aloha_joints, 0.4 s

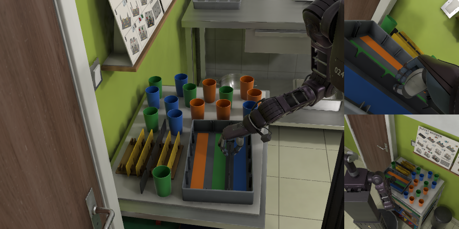R joints -27 13 -6 126 -25 -65 51, 324 -232 62, 13 -8 -99, 83 -53 15, 9, tips 13 26 104, 20 47 104, 5 48 105, -8 32 50, -18 34 44. Torso joints 851. Base. Camera 853 618 934, -30 -76 -58, -91 42 -7
[-0.477, 0.226, -0.105, 2.195, -0.440, -1.135, 0.885, 0.12, 0.013, 0.026, 0.104, 0.020, 0.047, 0.104, 0.005, 0.048, 0.105, -0.008, 0.032, 0.050, -0.018, 0.034, 0.044, 0.851, 0.000, 0.000, 0.000]

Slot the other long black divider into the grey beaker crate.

[-0.314, 0.240, -0.002, 2.260, -0.285, -1.323, 0.712, 0.19, 0.013, 0.025, 0.105, 0.020, 0.053, 0.105, 0.006, 0.054, 0.105, -0.008, 0.033, 0.053, -0.018, 0.033, 0.049, 0.851, 0.000, 0.000, 0.000]
